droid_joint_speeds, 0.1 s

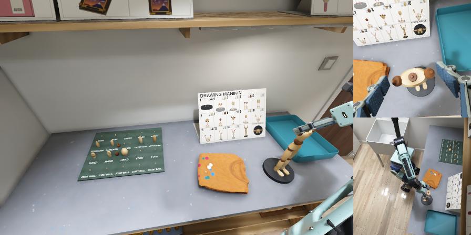R joints 62 24 14 90 26 58 -82, 475 -354 1080, 46 17 -87, 34 -94 0, 96. Torso joints 345. Base. Head 3 39. Camera 6 139 1492, 78 4 -63, 5 -100 0

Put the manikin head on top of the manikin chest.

[-0.23, -0.28, -0.03, -0.10, -0.24, 0.28, 0.37, 0.30, 0.000, 0.000, 0.000, 0.00, 0.00, 0.00]
